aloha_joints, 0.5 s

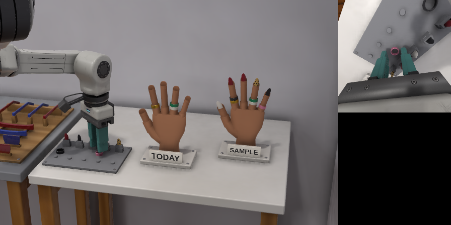R joints -49 63 95 65 -67 -75 15, 856 82 32, 0 -1 -100, 59 81 0, 30. Torso joints 517. Base. Camera -385 -508 711, 88 27 -39, 30 -95 0
[-0.856, 1.094, 1.662, 1.142, -1.167, -1.301, 0.265, 0.32, 0.517, 0.000, 0.000, 0.000]

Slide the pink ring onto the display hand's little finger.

[-0.843, 1.069, 1.662, 1.100, -1.153, -1.275, 0.285, 0.32, 0.517, 0.000, 0.000, 0.000]
